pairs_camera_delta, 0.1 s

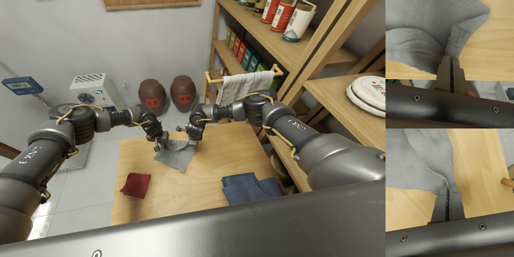R -2 78 841, -8 37 92, 9 -92 38, 2. L -182 85 841, 3 45 89, -100 -5 6, 2. Base. Head -9 54. Camera 1624, 0 -58 -81

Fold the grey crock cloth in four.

R: position x=+5 y=-7 z=+21 rotation rx=-0.5 ry=+1.2 rz=-0.9 grip=+1 | L: position x=+8 y=-1 z=+17 rotation rx=+1.5 ry=+0.0 rz=+0.0 grip=+3 | head pan=-0.1 tilt=+0.0
